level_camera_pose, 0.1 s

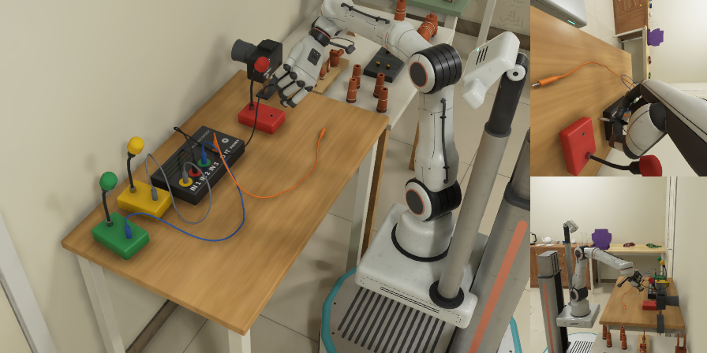R 38 1130 1537, -66 75 7, -6 5 -100, 0, tips 24 50 155, 29 78 157, 9 64 89, -14 61 79, -31 60 72. Base. Camera 1266, 0 69 73, 100 0 0
R509782634434575507494505400000t500500500i500500500m500500500r500500500l500500500 B500500500

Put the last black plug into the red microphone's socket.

R506781641423563511487502401000t501512495i500489494r499500500l501499500
